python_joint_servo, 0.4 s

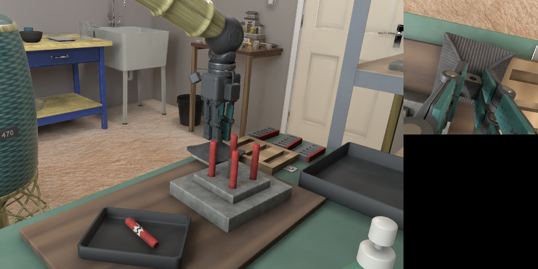R joints 134 -5 52 87 -36 -64 82, 679 233 84, 0 0 -100, 34 94 0, 21. Torso joints 514. Camera 1028 -505 387, -44 83 -36, 87 48 5
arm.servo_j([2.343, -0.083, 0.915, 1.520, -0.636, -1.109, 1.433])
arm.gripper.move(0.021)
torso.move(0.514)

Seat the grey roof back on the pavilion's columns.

arm.servo_j([2.388, -0.059, 0.949, 1.472, -0.604, -1.204, 1.402])
arm.gripper.move(0.000)
